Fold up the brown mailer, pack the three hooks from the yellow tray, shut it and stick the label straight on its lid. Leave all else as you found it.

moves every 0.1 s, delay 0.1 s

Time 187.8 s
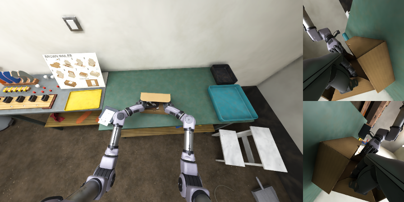C562 R530671342491516598401506490000t513536624i521550625m505548622r488543555l472540551e544649219 L482671345523516596403494525000t513463624i521449624m505451623r488457555l472460551e441651225 E508562

R499512497501500500500 L500511497501500500500
R499513497501500500500t510530486i499484492 L499512497501500500500
R499511497 L500510497
R499509498498499500500 L500508498498501500500t509471487
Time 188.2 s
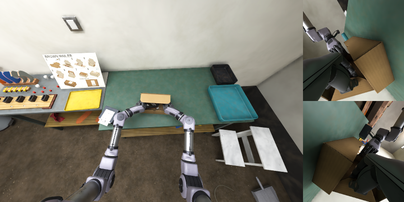C562 R530672341491511599401507490000t513536624i521550625m505548622r488543555l472540551e545650218 L482672345523511597403493524000t513463624i521449624m505451623r488457554l472460551e440651224 E508562

hold
hold
hold
R502506498t505521492i499488495m500496497r500500501 L498505499
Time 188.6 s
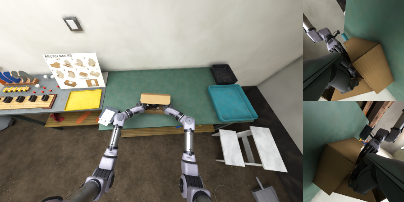C562 R530673341490510599401507490000t515536624i521550625m505548622r488543555l472540551e546650218 L482673344523510597403493524000t514463624i521449624m505451623r488457554l472460551e440651224 E508562

R504506498t501506498i500497498m500499499 L497505499
R505505497t500499500i500501500m500501500 L496505499
R505505498 L496504500
R506503498t501500500i500501500m500501500 L496504500
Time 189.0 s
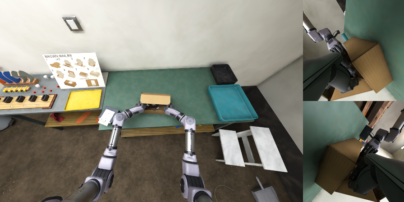C562 R531674341490512599401507489001t514534624i521551625m505549623r488543555l472540551e547650218 L481673344524510597403493524000t515462624i521449624m505451624r488457554l472460551e439651224 E508562

R505501496t501500500i500501500m500501500r500500499 L496505500
R503500481t501498500i500504500m500503500
R500499465t500494499i501510500m500509501r500498503l500499503
R498499454t500491500i501514501m500514502r500499505l501498505
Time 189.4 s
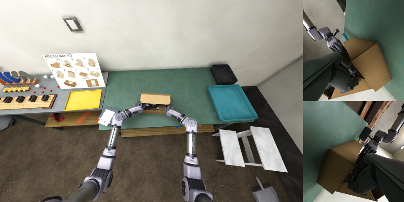C562 R532674333490513599401507489007t515532624i521555625m505553623r488543555l472540552e548651210 L480673344524511597403493525000t515462624i521449624m505450624r488457554l472460551e437651224 E508562

R501498458t500492500i501513501m500514502r500500507l501498506
R518497473t500496501r500499505
R537496490i500504500m500505501r500499505l500499503
R549495499r500498504 Lt508473487i499513494m500512493
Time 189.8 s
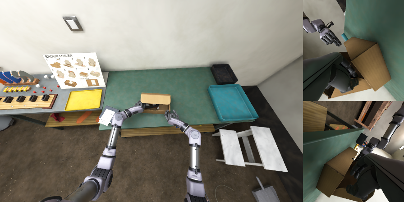C562 R537673322490513599401507489028t515524624i522567626m505567625r488541562l473538557e549652199 L480673344524511597403493525000t515462624i521449624m505450624r488457554l472460551e438651225 E508562

R548495500t500501500r500499503l500500502
R529497499
R511499500r500500501
hold
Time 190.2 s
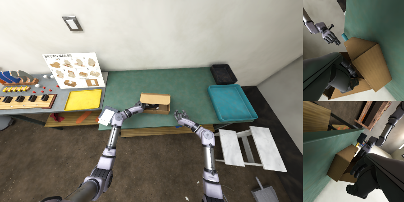C562 R552671321490513599401507489028t515525625i522568625m505568625r489540566l473538560e568650198 L480673344524511597403493524000t515462624i521449624m505451624r488457554l472460551e437651224 E508562

hold
hold
hold
hold
R499474509489498504500
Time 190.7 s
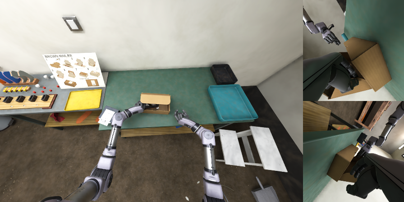C562 R552672322490513599401507489028t515525624i522568625m505568625r489540566l473538560e569650198 L480673344524511597403493524000t515462624i521449624m505450624r488457554l472460551e438651224 E508562

R499448519478496507500
R498433527472496509500
R495439526470496509500
R487450524470496509500
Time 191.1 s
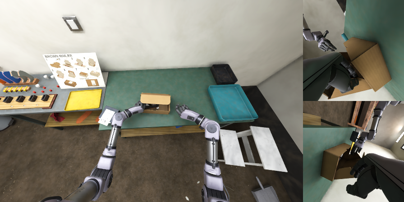C562 R551656328484536592401495484028t515525624i522568625m505568625r489540566l473538560e570649210 L480673344524511597403493524000t515462624i521449624m505450624r488457554l472460551e437651224 E508562

R478460523470495509500
R468471521470495510500
R460477520470495510500
R451486517471496509500
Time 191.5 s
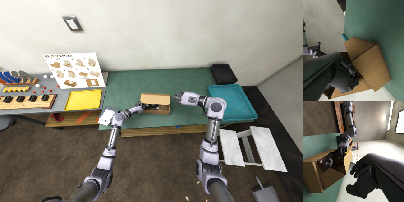C562 R540639337470570564405473485028t515525624i522568625m505568625r489540566l473538560e561638243 L480673344523511597403493524000t515462624i521449624m505450624r488457554l472460551e438651224 E508562

R444494512473496508500
R442501508475496508500
R446506507478497507500
R466515504486498504500
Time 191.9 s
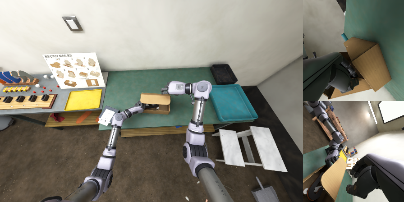C562 R517637341457585532410457492028t515525624i522568625m505568625r489540566l473538560e545629256 L480673344523511597403493524000t515462624i521449624m505450624r488457554l472460551e438651224 E508562

R486521501494499502500
R498517500
hold
hold
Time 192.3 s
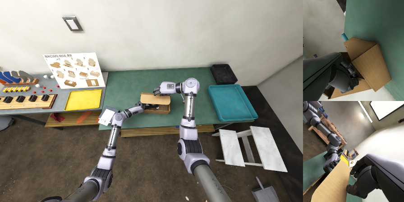C562 R510644341455586523411454495027t515526624i522568625m505568625r489540566l473538560e543628257 L480673344524511597403493524000t515462624i521449624m505451624r488457554l472460551e438651224 E508562

hold
Rt500498500
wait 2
R500501499 L499504500t503486495i499506497m500506496r500500501
R500502499501500500500 L498504500t500501500i500501500m500501500
R500502498t500497501 L498504499i500499500m500499500
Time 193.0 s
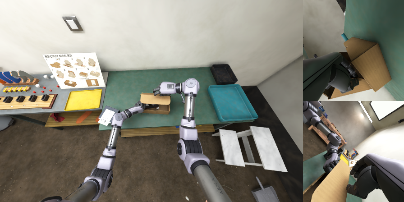C562 R510644341455586524411455495027t515526624i522568625m505568625r489540566l473538560e543628256 L480673344524511597403493524000t515462624i521449624m505450624r488457554l472460551e437651224 E508562

L498503499
L498502499t501499500i500498500m500499500
R500501500 L497501496t501500500i500498500m500499500
R500502499t499496501 L496500479499501500500t501504499i500495500m500494499
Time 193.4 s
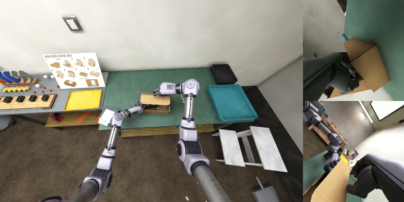C562 R510644340455586525411455495027t515527624i522568625m505568625r489540566l473538560e542629256 L479674344524513596403493525002t515465624i521447624m505448624r488457555l472460551e437651224 E508562

R500502499501500500500 L496498460497503501500t500507500i501491501m500487500r500502504l500501504
L499495445495506501500t500510500i501487501m500483500r500501505
R500503498 L503490440492509502500i501489501m500488502r500500506l500501504
R500508493503500500500t500495500 L511482445489514502500t500504500m500495501r500501506l500501504
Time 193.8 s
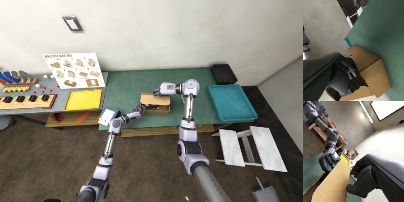C562 R510644340455586525411455494027t515527625i522568625m505568625r489540566l473538560e542629255 L478673327529518594405493531022t515473624i522436625m505434624r488458559l472461554e434652207 E508562

R499513487506500500500 L519475456485518503500r500501505l500501504
R499517484507500500500t500494500 L530465475482522504500i500499500r500502504l500501504
R499518484508500499500 L539461494480523504500l500501502
R499518487508500499500 L547470517482520504500l500501501
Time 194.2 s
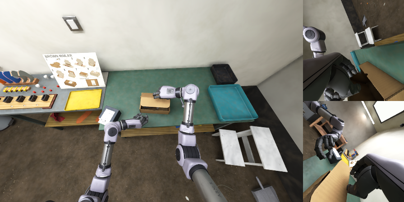C562 R510648336455584531411455491027t515526624i522568625m505568625r489540566l473538560e541634250 L486665311547536581414497551028t515475624i522432625m505432625r489459565l473462558e438652207 E508562

R499518487508500500500 L551482528486517503500
R500513492t499494502 L537491522492510502500
R500506497502500500500t498493502 L515496509497504501500
hold
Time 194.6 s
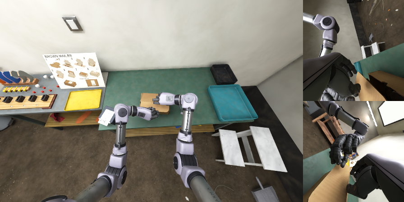C562 R510654331456581539411457487026t516527624i522568625m505568625r489540566l473538560e539639242 L504657318561552560428505569028t515475624i522432625m505432625r489460566l473463559e456649230 E508562

hold
Rt498493501
hold
Rt497493501
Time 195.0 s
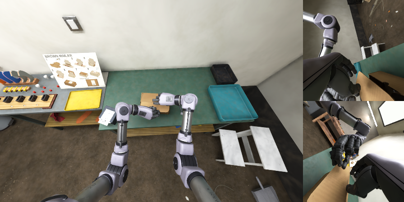C562 R510654331456581539411457487028t516526625i522568625m505568625r489540566l473538560e539639242 L504657318561553559428505569028t515475624i522432625m505432625r489460566l473463559e457649231 E508562

hold
Rt497493500 L500501501
L498507502
L496514503
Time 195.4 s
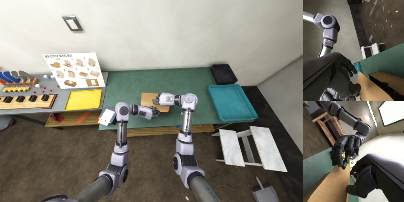C562 R509654331456581539411457487029t515525625i522568625m505568625r489540566l473538560e539639242 L504657318561553559428505569028t515475624i522432625m505432625r489460566l473463559e457649231 E508562

L497516504
R500500502t499494501 L499514504
R495495508501500500500t499495501 L500508503500499500500
R488491516503499500500 Lt500500501
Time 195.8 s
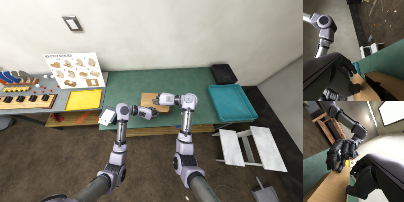C562 R509654332456581539411457487031t514523625i522568625m505568625r489540566l473538560e539639242 L503663319561552559428505569028t515475624i522432625m505432625r489460566l473463559e454649231 E508562

R482500526507499499500t499498500
R480512534509500499500t501504500
R487524536507500500500t502505499
R496528536t501505499
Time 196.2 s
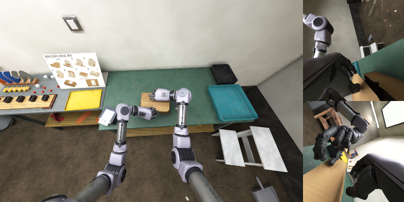C562 R502657345456577546411459482031t514522625i522568625m505568625r489540566l473538560e536632251 L503663319561553560428505569028t515474625i522432625m505432625r489460566l473463559e454649231 E508562

R502529530
R503525520t500501500
R501516509
R501507503500501499500 L500501500t501501500
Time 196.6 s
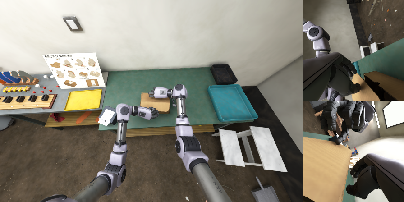C562 R502667354455576547411459482028t515525624i522568625m505568625r489540566l473538560e541625260 L503663319561553560428505569028t515474625i522432625m505432625r489460566l473463559e454649231 E508562

hold
hold
Lt501501500
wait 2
R499501500501499500500 L500509505
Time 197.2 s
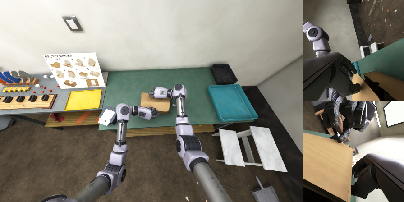C562 R502667354456577547410460482028t515525624i522568625m505568625r489540566l473538560e541625260 L503663319561553560428505569028t515474624i522432625m505432625r489460566l473463559e454649231 E508562

R498502501502499500500 L500517511500499500500t501502500
R498502501 L501517518
R499501500 L501510521
R500501499 L501504516
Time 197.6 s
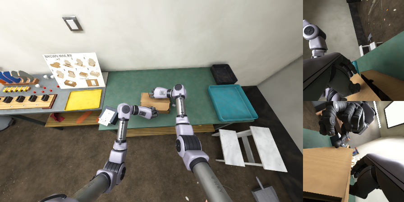C562 R502667354456576548410460481028t515525624i522568625m505568625r489540566l473538560e541624260 L503668323560553560427505568027t515474624i522432625m505432625r489460566l473463559e453649234 E508562

Rt501500500 L501501508
Lt500505501
Lt499505501
Rt503500500 Lt499506501
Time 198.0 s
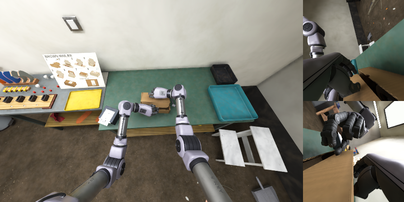C562 R502668354456576548410460481028t513525624i522568625m505568625r489540566l473538560e541625260 L504669327560553560427506568026t516472624i522432625m505432625r489460566l473463559e452648237 E508562

Rt504500500 L500500500
Lt499507501
hold
Rt504500500 Lt499507501
R501502495t505500500 L502500501t498508501
R502503490500499500500 L503500500500499500500
R502507486 L503505496
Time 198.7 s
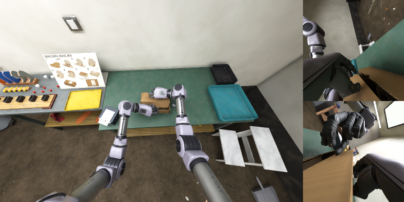C562 R502667354456576548410460481028t514525624i522568625m505568625r489540566l473538560e541625259 L504669327560553560427505568027t516473624i522432625m505432625r489460566l473463559e453648237 E508562

R501510484t506500501 L502511492t498507501
R500509487 L501509493
Rt509499501 Lt497507502
hold
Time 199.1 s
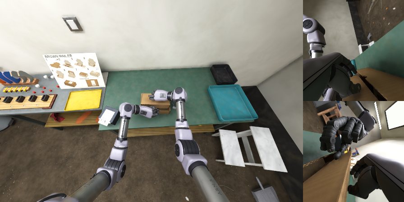C562 R502669350456575549411461479027t511526624i522568625m505568625r489540566l473538560e540629255 L504672325560553561426506567028t516475624i522432625m505432625r489460566l473463559e453648235 E508562

R500505496t510499501
Rt510498501
Rt511498501 Lt496506500
Rt511498500
Rt512498500 Lt496505500
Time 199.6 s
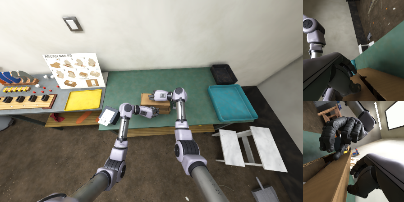C562 R502668350456575549410461479027t513526624i522568625m505568625r489540566l473538560e540629255 L504672325560553560426506567029t516475625i522432625m505432625r489460566l473463559e453648235 E508562

hold
R500507495t512498500 L501501498t496505500
R500508495 L501503496
R500510495 L501504494t496505500
R500511494t511498501 L500503494
L500501496t496504500
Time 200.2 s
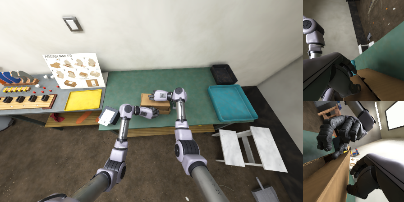C562 R502669350456575549410461479027t515526624i522568625m505568625r489540566l473538560e540629255 L504674324559553560426506567029t515476625i522432625m505432625r489460566l473463559e453649233 E508562

Rt511497501
hold
hold
R500508495497499501500
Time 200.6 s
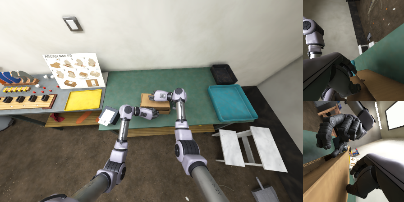C562 R502669350456575549410461479027t516526624i522568625m505568625r489540566l473538560e540629255 L504674323559553560426506567028t515475624i522432625m505432625r489460566l473463559e453649232 E508562

Rt510496501
R500507495498500500500
hold
hold
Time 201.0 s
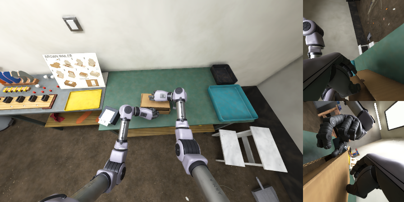C562 R502670350455575549411461479028t516526625i522568625m505568625r489540566l473538560e540629255 L504674323559553560426506567028t515474624i522432625m505432625r489460566l473463559e453649232 E508562

Rt509496500 L501498500
L499497497
R500510494 L488491484
R501514493 L478486471
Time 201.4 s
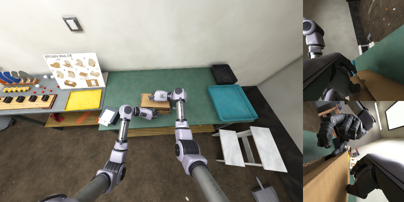C562 R502670350455575549411461479028t516526624i522568625m505568625r489540566l473538560e540629255 L504674322560553561426506567028t514474624i522432625m505432625r489460566l473463559e453649232 E508562

R500516492 L481490474t498504500
R500513494t504497501 L492496487t502498500
R501511497 Lt503496500
R500512498t501496501 Lt503496500
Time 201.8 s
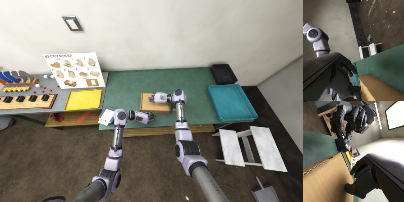C562 R503674348455576548411460479027t521527624i522568625m505568625r489540566l473538560e540630255 L498670315559553561426505567032t512478624i522432625m505432625r489460566l473463559e448651224 E508562

R498512497t500493501
Rt499491502
R497509498499500501500t500489502
Rt501488503
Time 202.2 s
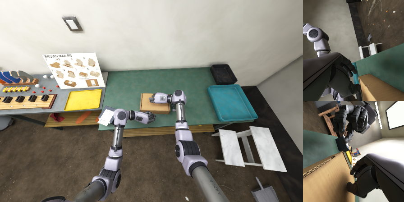C562 R503675348456576548410461479023t517530623i522568625m505568625r489540566l473538560e540630254 L498670315560553561426506567029t515475624i522432625m505432625r489460566l473463559e448651225 E508562

Rt501487503
R498507498t502486503
Rt503485503
Rt503485503
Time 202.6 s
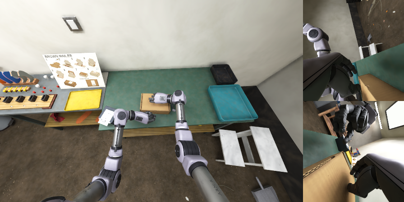C562 R502675348455575548411460479025t514529624i522568625m505568625r489540566l473538560e540630254 L498670315560553561426506567029t515475624i522432625m505432625r489460566l473463559e448651224 E508562

Rt504484502
hold
Rt505484502
Rt506484502 L499501498
Rt506484502
Rt506483502
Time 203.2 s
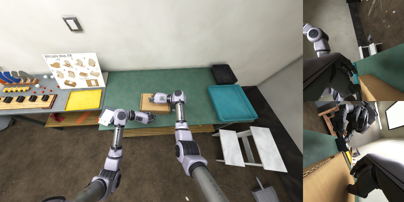C562 R502675348455575548411460479026t513527624i522568625m505568625r489540566l473538560e540630254 L498670315560553561426506567029t515475624i522432625m505432625r489460566l473463559e448651224 E508562

Rt507483502
hold
R507502498t503498501i500496500m500496500 L489499498495498496500t500503500i500497500m500497500
R517490499498501500500t502503500i499495500m500495500 L470497497487496489500
R533484502497503501500t501504500i499495500m500495500 L454495495480495483500
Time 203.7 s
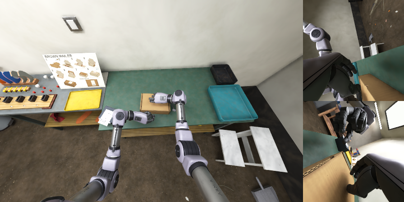C562 R505674348456576548410460480024t516526625i522566626m505565625r489540566l473538560e542630254 L493670314561553558425515565033t515477625i523430625m505430625r489460566l473463559e439651225 E508562

R548484506497504501500t499506500i499494500m500495500 L447493495477495480500
R561491509496505501500t499505500i499494500m500495500 L447493496477494479500
R566494509496505500500t499505500i499494500m500495500 L448493496477494479500
R563495507496504500500t500505500i499494500m500495500 L449494496478494480500
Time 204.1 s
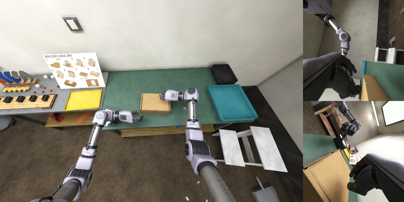C562 R524669350458578547410459487012t515532625i522559626m505560625r489540566l473538560e552630255 L475667312571552548429550550034t514478625i523429625m505429625r489460566l473463559e413647225 E508562

R564495507497505501500t500505500i499494500m500495500 L447495496478494480500
R551496506498504501500t500505500i499494500m500495500 L447495496478494480500
R526498503499502500500t500506500m500494500 L449494496478494480500
R505500501t500506500 L447495495478494480500
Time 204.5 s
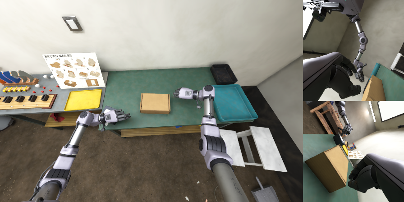C562 R548667353460579546410458494000t515539625i521552626m505553626r489540566l473538560e568623259 L452664310582544538447582521034t514478625i523429625m505429625r489460566l473463559e390636225 E508562

Rt501508497i500495498m500496498r500500499l500500499 L445495495477494480500
Rt502515494i499491496m500493496r500500497l500500497 L459496496482495484500
Rt502515494 L480498498491498491500
Rt501511496i499493497m500495498r500500497
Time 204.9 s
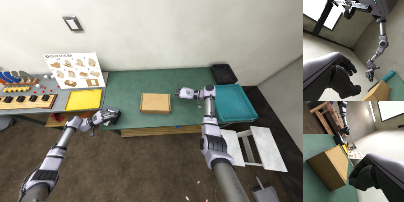C562 R547667353460579546410458494000t515543624i521551625m505549624r489540564l473538558e568623260 L436662308587535534464593497035t514478625i523429625m505429625r489460566l473463559e384631224 E508562

Rt501503499i500497499m500499500r500500497l500500498
Ri500498499r500500497l500500498
Rm500499500r500500497l500500498
Rr500501498l500501498
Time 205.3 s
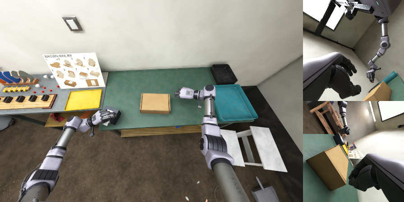C562 R547667353460579546410458494000t515542624i521552626m505550625r489540561l473538555e568623259 L436662308588534534465594497035t514478625i523429625m505429625r489460566l473463559e384631224 E508562

Rr500501500l500501499
Rm500499499
Rl500500501
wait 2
L500500501
hold
Rt500503499
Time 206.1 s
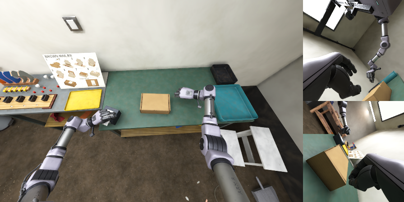C562 R547667353460579546410458494000t515542624i521552625m505550625r488541560l473539555e568623259 L436662308588534534465594497035t514478625i523429625m505429625r489460566l473463559e384631225 E508562

hold
B500500501
B498501511
B495501527
B492501542
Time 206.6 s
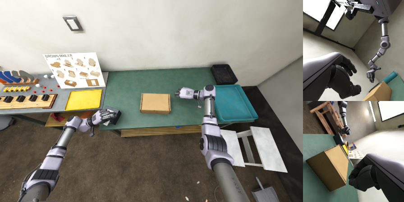C562 R548667353460579546409458494000t515542624i521552625m505550625r488541560l473539555e568623259 L436662309588534534465594497035t514478625i523429625m505429625r489460566l473463559e384631225 E508562

B492500544
B494500534
hold
hold
